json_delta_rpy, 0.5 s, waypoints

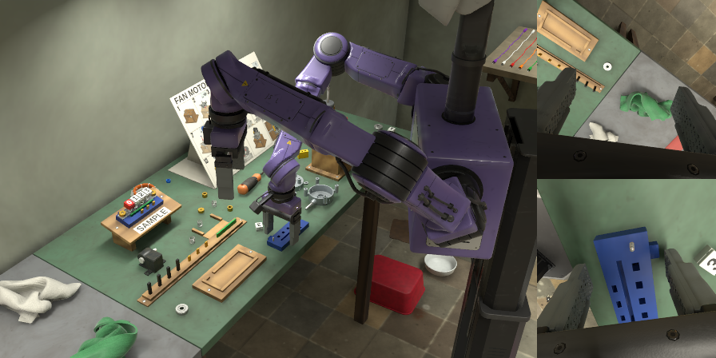R 438 -93 848, 0 0 -100, 89 -46 0, 72. L 489 235 1239, 0 0 -100, 0 100 0, 94. Base. Camera 254 1236 1916, 13 -82 -55, -99 -15 -1

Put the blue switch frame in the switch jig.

{"right": {"position": {"x": -0.1, "y": 0.2, "z": -5.7}, "grip": 0.34}, "left": {"position": {"x": -0.2, "y": 0.0, "z": 0.1}}}
